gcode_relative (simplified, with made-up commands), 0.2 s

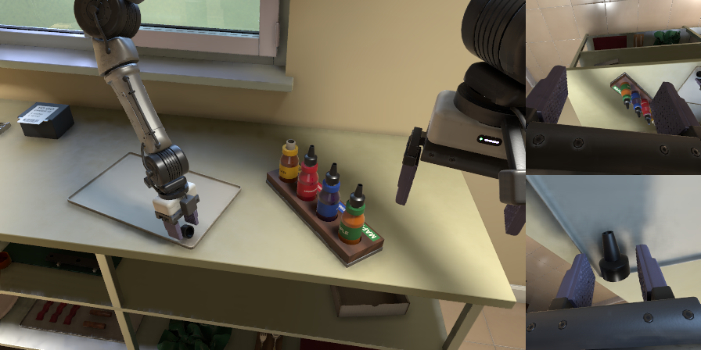R 284 -269 36, 2 14 -99, -99 14 0, 48. L 483 234 457, 0 0 -100, 0 -100 0, 94. Base. Camera 849 169 718, -74 -31 -60, -40 92 2

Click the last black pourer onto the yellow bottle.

T1 G91 G1 X0.5 Y0.3 Z-4.6 A0.0 B0.0 C0.0 S20.2
